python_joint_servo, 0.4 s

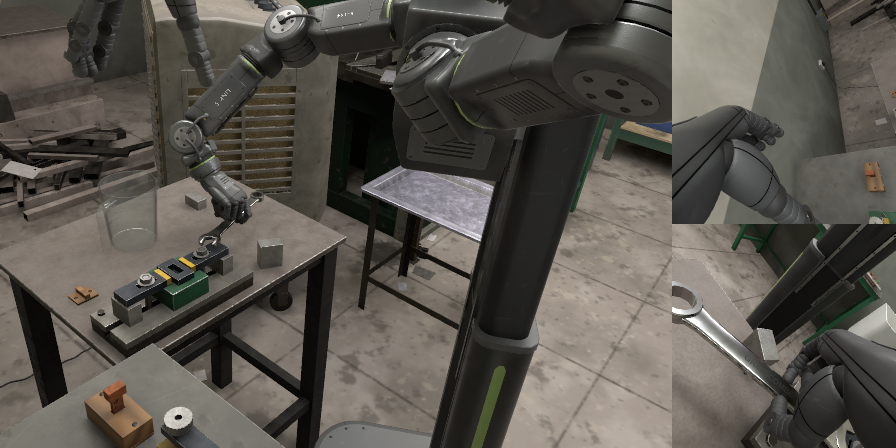R joints 76 18 -126 60 -49 74 40, 444 -136 872, 0 2 -100, -97 23 1, 6, tips 14 26 90, 15 51 91, 5 37 53, -8 35 47, -18 35 43. L joints 48 127 -21 117 121 -69 10, 333 424 1380, 0 0 -100, -100 0 0, 81, tips 13 10 103, 18 -89 104, 3 -90 105, -11 -90 102, -24 -88 86. Torso joints 864. Base. Camera 107 901 1548, 10 -85 -52, -98 -16 8
right.servo_j([1.331, 0.310, -2.199, 1.045, -0.846, 1.286, 0.696])
right.gripper.move(0.006)
right.move_thumb(0.014, 0.026, 0.090)
right.move_index(0.015, 0.051, 0.091)
right.move_middle(0.005, 0.037, 0.053)
right.move_ring(-0.008, 0.035, 0.047)
right.move_little(-0.018, 0.035, 0.043)
left.servo_j([0.834, 2.216, -0.360, 2.038, 2.114, -1.206, 0.183])
left.gripper.move(0.081)
left.move_thumb(0.013, 0.010, 0.103)
left.move_index(0.018, -0.089, 0.104)
left.move_middle(0.003, -0.090, 0.105)
left.move_ring(-0.011, -0.090, 0.102)
left.move_little(-0.024, -0.088, 0.086)
torso.move(0.864)
base.move(0.000, 0.000, 0.000)

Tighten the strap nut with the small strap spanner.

right.servo_j([1.327, 0.300, -2.195, 1.022, -0.844, 1.297, 0.688])
right.gripper.move(0.000)
right.move_thumb(0.017, 0.048, 0.077)
right.move_index(0.019, 0.033, 0.078)
right.move_ring(-0.008, 0.035, 0.048)
right.move_little(-0.018, 0.035, 0.042)
